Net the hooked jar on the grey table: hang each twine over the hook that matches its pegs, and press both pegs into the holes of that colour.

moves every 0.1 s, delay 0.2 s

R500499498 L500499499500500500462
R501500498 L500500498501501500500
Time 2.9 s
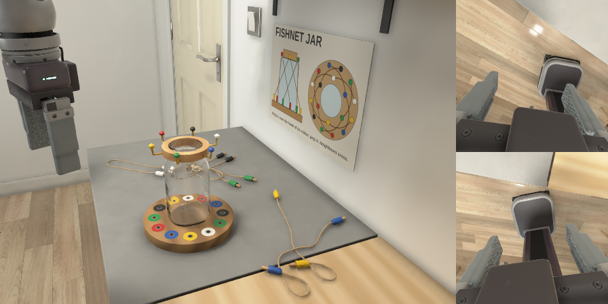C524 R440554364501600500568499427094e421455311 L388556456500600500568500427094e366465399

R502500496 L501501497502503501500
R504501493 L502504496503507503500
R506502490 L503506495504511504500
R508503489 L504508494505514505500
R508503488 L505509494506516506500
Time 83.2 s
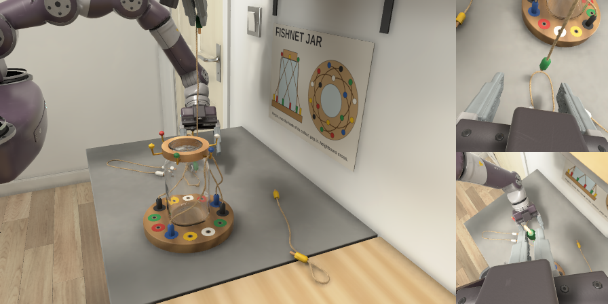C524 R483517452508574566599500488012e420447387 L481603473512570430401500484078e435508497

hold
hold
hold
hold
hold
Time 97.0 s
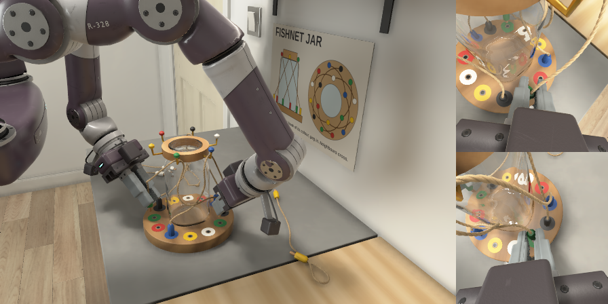C524 R494604410458575552578500563012e477505379 L460603414561571464449500414012e422493436

hold
R499499501
hold
R499500501
R500502500500500501500 L500501500501500501500
R500505499 L501504500502500501500
R500506499 L502504500502500501500
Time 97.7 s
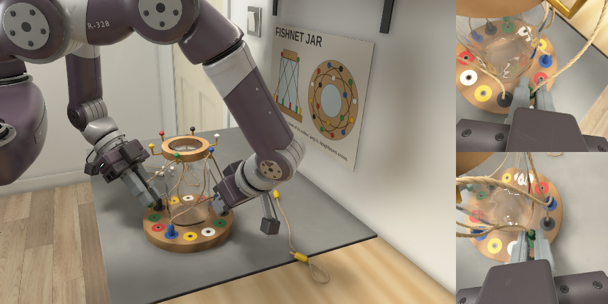C524 R494604410458574552578500563012e477506379 L460603414561571464449500414012e422493436

R499505500 L502503501
R499503501 L500504501
R498504501 L499504501
R498504500 L498504501
R499504500 L499504500
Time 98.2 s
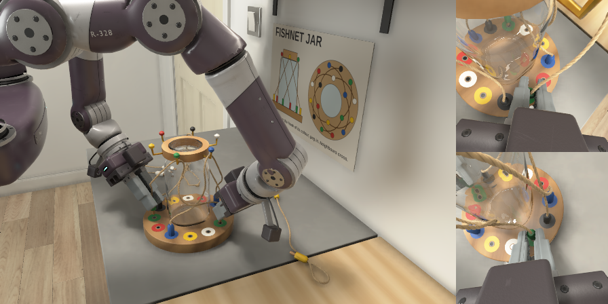C524 R494607410457574552578501563012e478509379 L461606414560572466449501414012e423495436

L499504500
L499504500
L499503501
hold
hold
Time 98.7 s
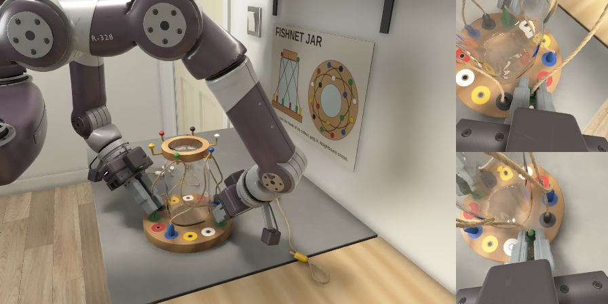C524 R494608410457574552578501563012e478510379 L461608414560572466449502414012e424497436

L498500501501500501500
hold
hold
R499502500 L498502501
R499504500 L498504501
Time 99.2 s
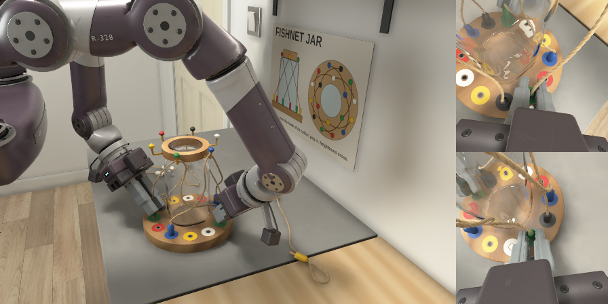C524 R494608410457574552578501563012e478510379 L462608414560572466449502414012e424497435

R499505500 L498505501
R499506500 L498505501
R499507501 L498506501
R499507501 L498507501
R499505501
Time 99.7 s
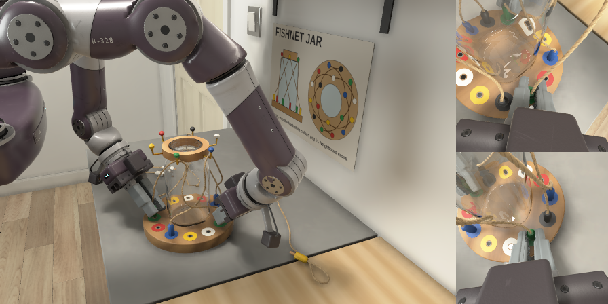C524 R494610410457574552578500563012e479512379 L461609414560572466449502414012e424499435

L498503501
hold
hold
R499502501 L498501501
R499500501499500499511 L498500501500500501511
hold
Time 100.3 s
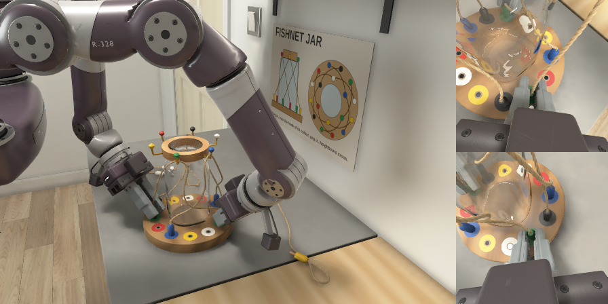C524 R494611410457573553578501563012e479513379 L462610414560572466449502414012e424499435

hold
hold
R499498499500500500500 L498498501
R503495495 L493495504
R507491490 L487491507500501500500
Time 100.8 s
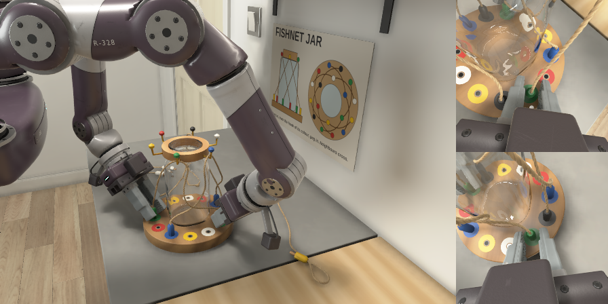C524 R495611409457574552578501563023e478512379 L461610414559573466449501414023e424499435

R510487487 L483488508500507500500
R511485485 L481485508500514500500
R512481484 L478480509500517500500
R513477484 L477478509499517500500
R511480486 L481481507499514500500
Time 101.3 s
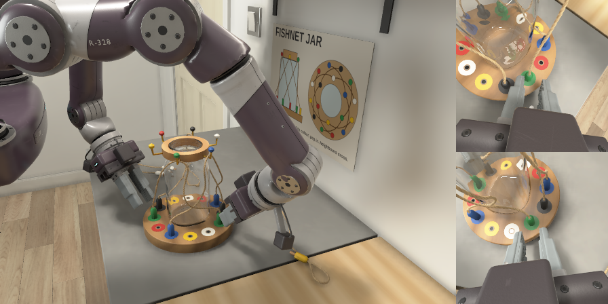C524 R501604402457574552578501563023e478510374 L452603418553573457435502424023e423492443

R506486490 L487487505500509500500
R502493496 L493493503500505500500
hold
R499499501
hold
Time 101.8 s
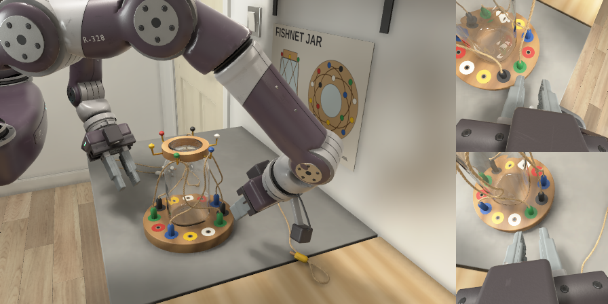C524 R504598398457574552578501563023e478509372 L447597420546573449425502434023e422486450

R499499501500500499533 L499499501
R500500504500499498500 L498499503
R502500509500497496500 L498498505
R505502516499494493500 L497496510
R508503523499492489500 L495495513
